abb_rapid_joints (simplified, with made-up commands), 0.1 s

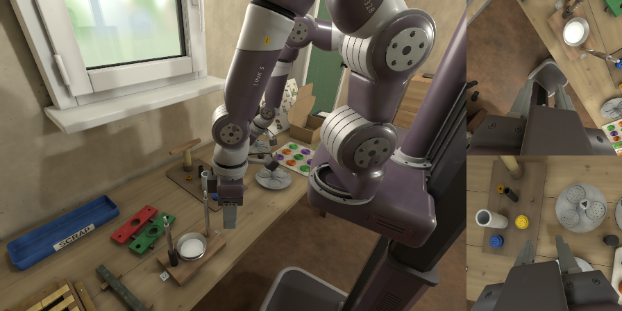R joints -12 36 34 102 2 -20 2, 481 -102 153, 45 8 -89, 14 -99 -2, 42. L joints 37 1 31 129 0 18 -1, 252 332 271, 1 0 -100, 59 -81 0, 42. Torso joints 822. Base. Camera 41 639 666, 46 -71 -53, -83 -56 1
T_ROB_R: MoveAbsJ [-11.9,36.3,33.7,102.2,1.8,-19.8,2.4], v10, fine, tool0;
T_ROB_R: g_MoveTo 41.9;
T_ROB_L: MoveAbsJ [36.8,1.3,30.8,129.2,0.5,18.4,-1.1], v10, fine, tool0;
T_ROB_L: g_MoveTo 42.0;
Set_torso [821.7];
Set_base [0.0,0.0,0.0];

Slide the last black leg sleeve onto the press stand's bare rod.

T_ROB_R: MoveAbsJ [-15.2,45.6,30.2,95.1,0.7,-23.9,1.8], v400, fine, tool0;
T_ROB_L: MoveAbsJ [36.8,2.3,30.2,129.4,0.6,18.1,-1.3], v40, fine, tool0;
Set_torso [823.3];
Set_base [0.1,0.1,0.0];
